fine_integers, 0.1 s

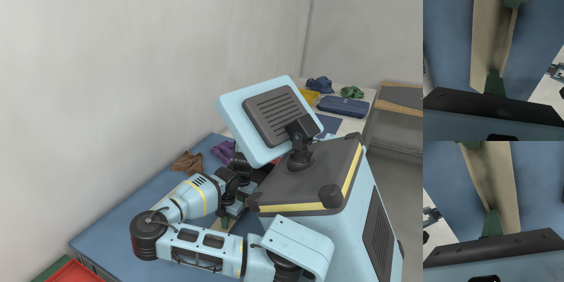R 335 -55 37, 0 1 -100, 100 -1 0, 0. L 333 67 40, 1 0 -100, -100 0 -1, 0. Base. Camera -28 706 821, 47 -72 -50, -84 -54 -1
33482,-5479,3731,-22214,-22095,-196,0,33334,6694,3984,-22145,22175,-27,0,0,0,0

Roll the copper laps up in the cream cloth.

33585,-5461,3331,-22210,-22072,-148,9,33452,6738,3273,-22172,22197,79,23,1,-6,-1
